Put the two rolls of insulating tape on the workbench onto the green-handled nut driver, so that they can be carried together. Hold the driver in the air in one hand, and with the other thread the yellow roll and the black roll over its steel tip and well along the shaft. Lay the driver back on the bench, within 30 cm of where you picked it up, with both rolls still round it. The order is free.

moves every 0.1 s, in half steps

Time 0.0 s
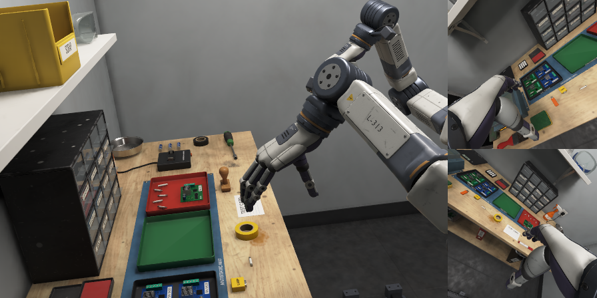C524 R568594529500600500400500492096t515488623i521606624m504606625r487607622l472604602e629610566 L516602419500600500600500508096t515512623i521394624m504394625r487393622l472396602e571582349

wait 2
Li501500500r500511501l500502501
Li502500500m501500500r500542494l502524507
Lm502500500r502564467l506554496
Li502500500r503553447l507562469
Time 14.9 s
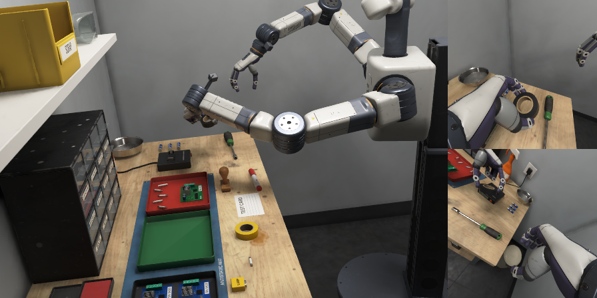C524 R510625681500600500401500488054t515512624i521581626m504581625r488582622l473584609e603564730 L472637627541577549570508429054t515489624i524420625m506420625r490459557l478459552e536624544

L494460442531486477500t501479497i499510499m500511498
L494468442531486477500
L494470442531484477500t501478497r499499499
L494476444531484475500
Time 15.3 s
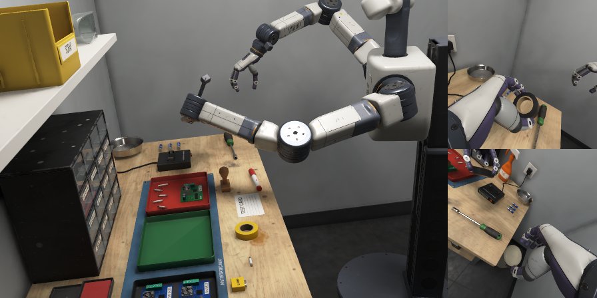C524 R510625681500600500401500488054t515512624i521581626m504581625r488582622l473584609e603564730 L471627616546556569579510439054t515489624i524420625m506420626r490458556l478458551e538628536

L494478442531484475500e521526457
L494480442533486475500e521522459
L494482442533486477500e523526461
L496482444531486477500
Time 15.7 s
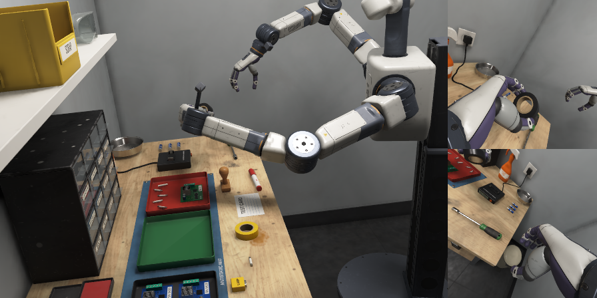C524 R510625681500600500401500488054t515512624i521581626m504581625r488582622l473584609e603564730 L469623606546535582585508448054t515489624i524420625m506420626r489457556l478458551e542633527

L496482444531484477500
L496482444531484475500
L497484448529486477500
L497486454525488481500
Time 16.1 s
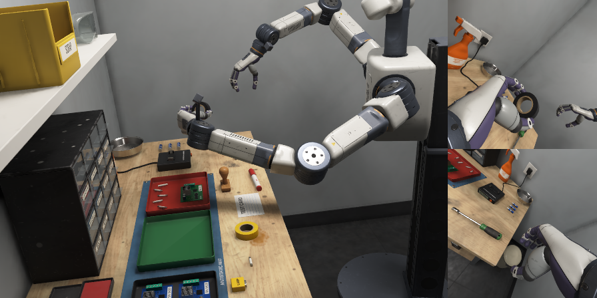C524 R510625681500600500401500488054t515512624i521581626m504581625r488582622l473584609e603564730 L468618595540508591592503460054t515489624i524420625m506420626r489457556l478458551e548639521

L499490468518492486500
L499494480512494490500
L500496492506498496500
hold
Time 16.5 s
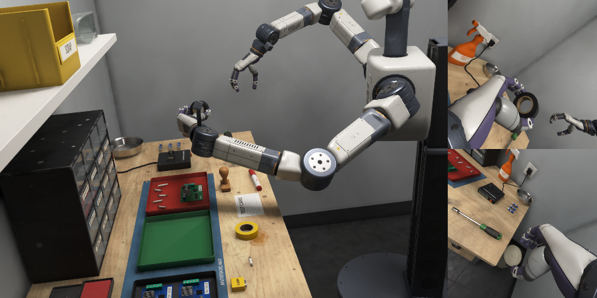C524 R510625681500600500401500488054t515512624i521581626m504581625r488582622l473584609e603564730 L468616590536496593593500464054t515489624i524420625m506420626r489457556l478458551e550642518

hold
hold
B500500504
B500500516
B500500534
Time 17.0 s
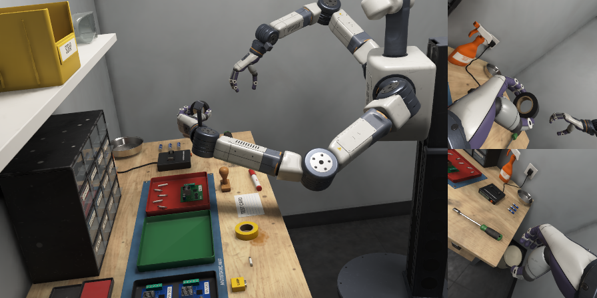C524 R509626679500600499401500486054t515512624i521581626m504581625r488582622l473584609e601564729 L468616588535497594594500465054t515489624i524420625m506420626r489457556l478458551e552642516

B500500551
B500500563
B500500568
L500500500 B500500568
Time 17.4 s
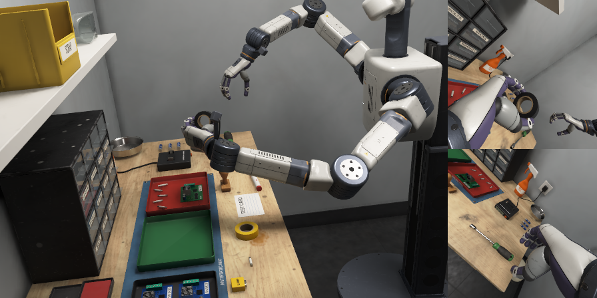C524 R501626659500600500404500472054t515512624i521581626m504581625r488582622l473584609e582564720 L473616562521496598598500479054t515489624i524420625m506420626r489457556l478458551e569642502

B500500561
B500500550
B500500536
B500500517
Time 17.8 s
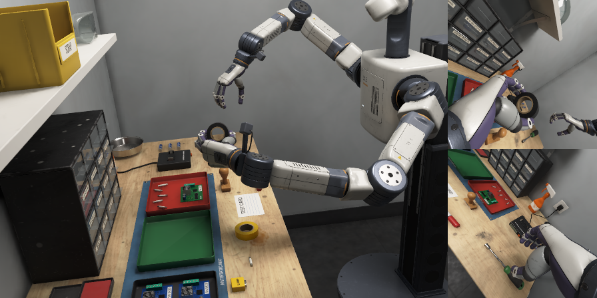C524 R495625632500600500410500456054t515512624i521581626m504581625r488582622l473584609e567564709 L485616532503496600600500497054t515489624i524420625m506420626r489457556l478458551e587642492

hold
hold
hold
hold
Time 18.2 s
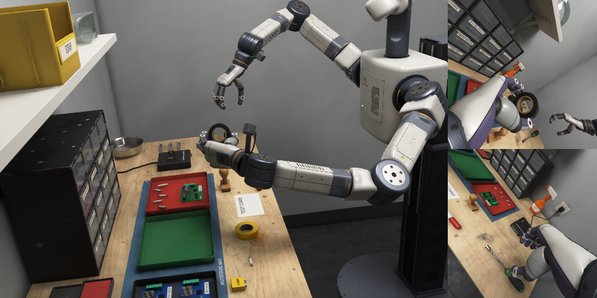C524 R495626632500600500411500455054t515512624i521581626m504581625r488582622l473584609e566564708 L485616532503497600600500497054t515489624i524420625m506420626r489457556l478458551e587642491

hold
R498512510500506500500e496512510
R493526526500512500500e493524520 Lt502478497m500512497
R487548544500520500500e495528524
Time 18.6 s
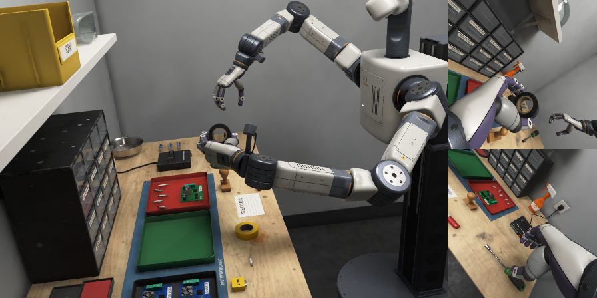C524 R494628633500600500409500458054t515512624i521581626m504581625r488582622l473584609e565566710 L486616531503496600600500497054t515489624i524420625m506420625r489457556l478458551e587641491

R484560556500526500500
R482574564500530500500
R482576566500530500500
R484580562502526500500 Lt502477497i498511499
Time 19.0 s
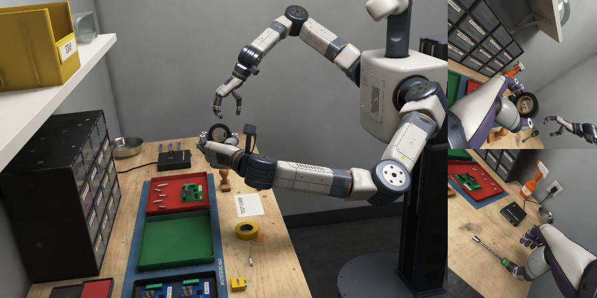C524 R491640645500600499403500476054t515512624i521581626m504581625r488582622l473584609e565570714 L486616531503496600600500497054t515489624i524420625m506420625r489457556l478458551e587642491

R487578552502522500500
R491564534500514500500
R493546520500508500500 Lt501477497
R498524508
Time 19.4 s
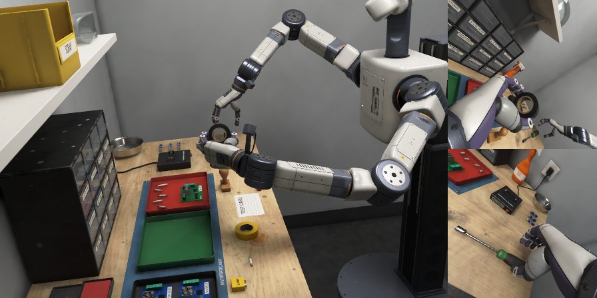C524 R489653652501600500401500486054t515512624i521581626m504581625r488582622l473584609e564574715 L485616531503497600600500497054t516489624i523420625m506420625r489457556l478458551e587642491

hold
hold
R500500500
hold
R500508502500502500500
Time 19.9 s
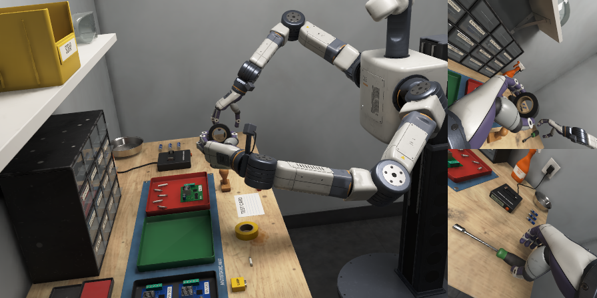C524 R489654653500600500401500487054t515512624i521581626m504581625r488582622l473584609e563574715 L485616531503496600600500497054t516489624i523420625m506420625r489457556l478458551e587642491

R500524502
R500542502
R500556502500500502500
R500554502 Lt500477497i499511499
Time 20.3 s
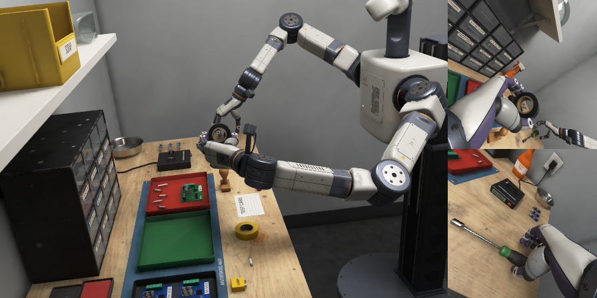C524 R489663653500600500401500488054t515512624i521581626m504581625r488582622l473584609e561577714 L485616531503496600600500497054t516489624i523420625m506420625r489457556l478458551e587642491

R502548502
R500530500
hold
hold
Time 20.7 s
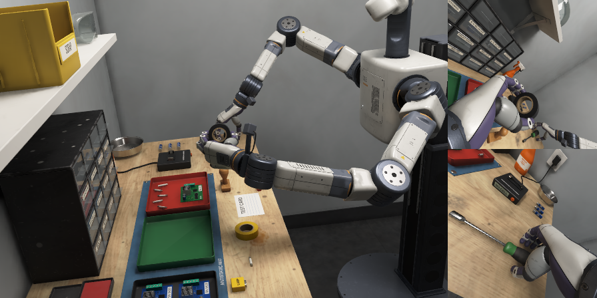C524 R489668653500600500401500488054t515512624i521581626m504581625r488582622l473584609e559580714 L485616531503497600600500497054t515489624i523420626m506420625r489457556l478458551e587642491

R500500500
R500500500
Rt500506500i500494500m500494500r500494500l500494500
Rt500512500i500488500m500488500r500488500l500488500
Rt500512500i500488500m500488500r500488500l500489500
Rt500511500i500487500m500488500r500488500l500489500
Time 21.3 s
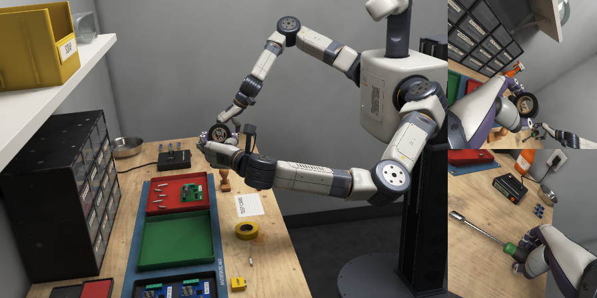C524 R489668653499600500401499488035t515522624i521572626m504571625r488572622l473574609e559580714 L485616531503496600600500497054t515489624i523420626m506420625r489457556l478458551e587642491

Rt500510500i500494500m500495500r500495500l500490500
Rt500499500i500494500m500499500r500495500l500495500
Rt500506498i500497499m500498499r500499499l500495500
Rt501517495i500491497m500494498r500497499
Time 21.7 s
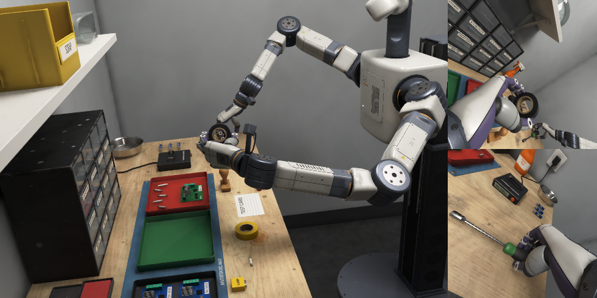C524 R489668653499600500401499488028t515523625i521565626m504568626r487567622l473566609e559580714 L486616531503496600600500497054t515489624i523420626m506420625r489457556l478458551e587642491

Rt503529490i499487495m500492497r500497499
Rt503529490i499486495m500492497 Lt500478497i499510499m500511498
R500496500t502529490i499484495m500490497l500498500 L502500504
R500480500r501496499 L508500518500498498500
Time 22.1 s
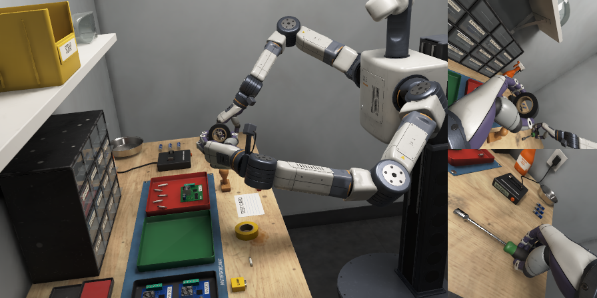C524 R489668653500600500401500487025t516527624i521566625m503567625r487567622l473563609e559580714 L486616532503496600600500497054t514489624i524420626m506420625r489457556l478458551e587642491

R500458500e514488508 L513500538500496496500
R502428500496500500500m501490496 L524500567500492492500
R504406498494500498500 L532500591500488490500
R508388494486498498500 L537498607500486488500
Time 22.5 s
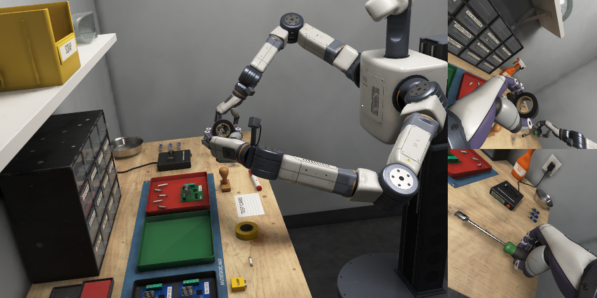C524 R489656653500600498401500488024t516527624i521565626m504567625r488566621l473562609e563576716 L489616543498497600600496502054t514489624i524420626m506420626r489457556l478458551e593644488

R512386486480496497500 L539498613500486486500e527476473
R521400481472494497500 L537500613502486486500e519454470
R525420475466494495500 L535500609502486488500
R523452479470496495500 L530500587500490490500
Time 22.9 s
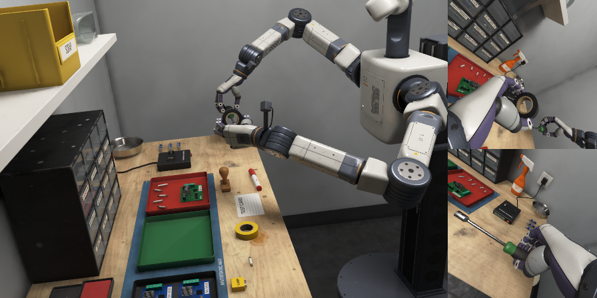C524 R493637649502598482401499484024t516527624i521565626m504567625r488566621l473562609e571574722 L496616564488496599598487512054t514489624i524420626m506420626r489457556l478458551e597636483

R516476484478496495500 L522498563500492492500
R512492486484498498500t500528490r500497499 L515500544500494494500
R510496486486498498500 L515500542502496494500t502479497e490458498
R510496488486498498500 L517500546500496494500
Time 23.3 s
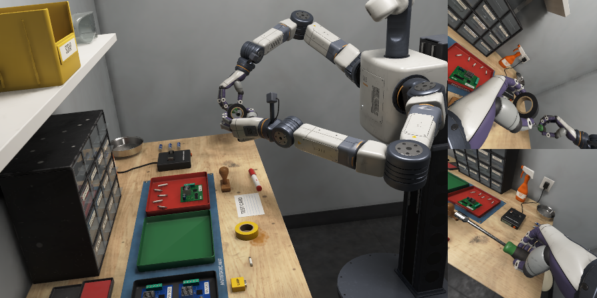C524 R495634646504596471401499483024t516527624i521565626m504567625r488566621l473562609e573576726 L499616574484497599597483516054t514489624i524420626m506420626r489457556l478458551e595624481

R510494490484498498500 L522502565500494492500
R510494490484498498500 L524500579500490490500
R508496492 L522500575502490490500
R504498496494498500500 L516496556502490494500
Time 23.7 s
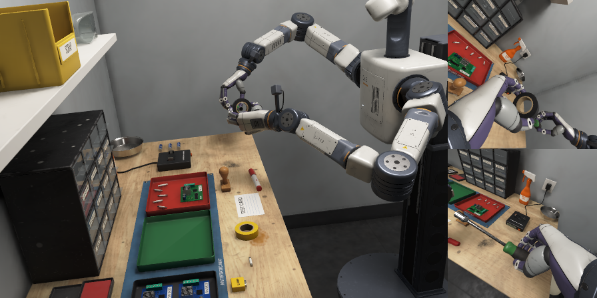C524 R497632643506592461402499481024t516527624i521565626m504567625r488566621l473562609e574579728 L504616589479498598595477520054t515489624i524420626m506420626r489457556l478458551e590636487

L511498532
hold
hold
Rt499528490
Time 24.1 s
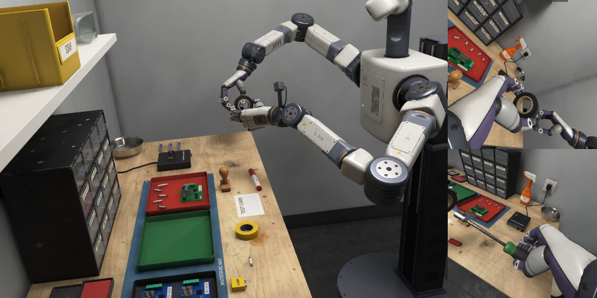C524 R498632643506592460402498481024t516527624i521565626m504567625r488566621l473562609e574579728 L505616593476497597594476523054t515489624i524420626m506420626r489457556l478458551e588640490

hold
L500504504
L498514514502500500500
L493524528504500500500e487526522
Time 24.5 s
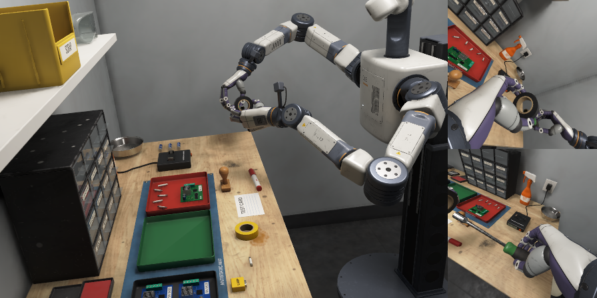C524 R498632643506592460402498481024t515527624i521565626m504567625r487567621l473562609e574579728 L505617594476497597594476523054t515489624i524420626m506420626r489457556l478458551e587641491

L491526542506500500500e479532531
L491524552e473534541
L492522558e471536547
L492520560e471536551
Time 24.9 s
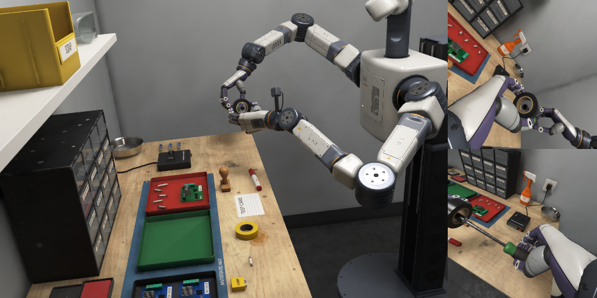C524 R498632643506592461402498481024t515527624i521565626m504567625r487567621l473562609e574579728 L504622603476495597594476522054t515489624i524420626m506420626r489457556l478458551e583647498

L492526564
L490532570
L490538576
L490536572t503478497
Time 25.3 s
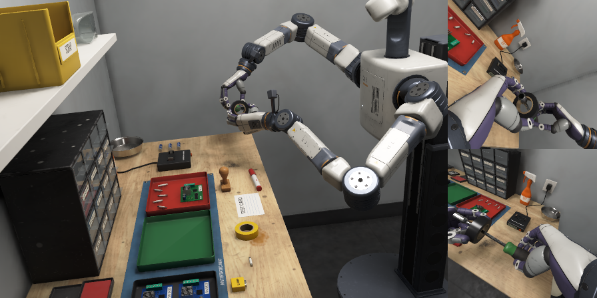C524 R498632643506592461402498481024t515527624i521565626m504567625r487567621l473562609e574579728 L502627616476495597594476522054t515489624i524420626m506420626r489457556l478458551e578655510

L492528558
L495518538
L498510518e494500512
Le496494500
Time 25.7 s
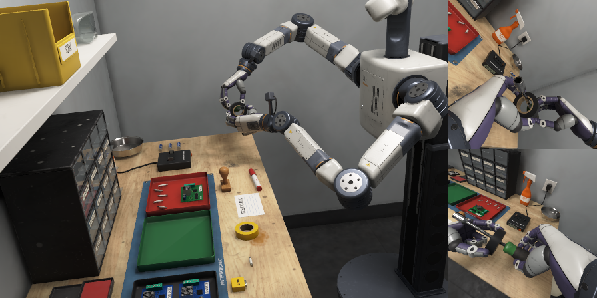C524 R498632643506592460402498481024t515527624i521565626m504567625r487567621l473562609e574579728 L501632624476495597594476522054t516489624i524420626m506420626r489457556l478458551e576660519

Rt499527490
hold
Lt500480498i499509499m500510498
L500500502t500491499i500504499m500504499
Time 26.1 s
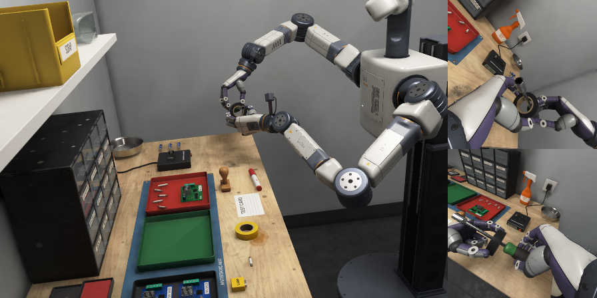C524 R498632643506592460402498481025t515527624i521565626m504567625r487567621l473562609e574579728 L501632624476495597594475522054t516489624i524420626m506420626r489457556l478458551e575659518

L500500504t500501500i500499500m500499500
L500502494t500503500i500497500m500497500
L503502478t500504500i500496500m500496500
L509500450498500498500t500511500i500487500m500486500r500502502l500501501
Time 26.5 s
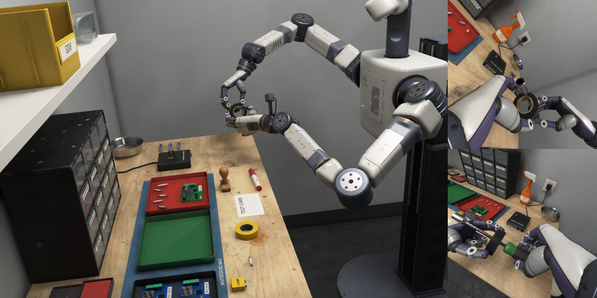C524 R498632643506592460402498481025t515526624i521565626m504567625r487567621l473562609e574579728 L501632624476495597594475522059t516492624i524418626m506418626r489457556l478458551e576659517

L514494424494500498500i500489500m500488500r500502506l501502505
L517488400490498496500t499506500m500492500r500500505l500501503
L519484390484498496500t499500500i500499500r500501504l501502506e541430399
L519484386480496493500r500500502e547416397
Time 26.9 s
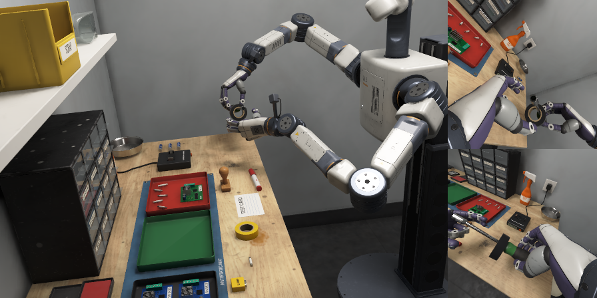C524 R498632643506592460402498481025t515526624i521565626m504567625r487567621l473562609e574579728 L503631606475501597593474525080t515501624i524406626m506406626r490459561l478460555e582651502

L515486384476494491500r500500502e551410405
L509494384474494489500r500500502e554410417
L503500384470494489500r500500502l500500502
L499504384468494489500r500500502
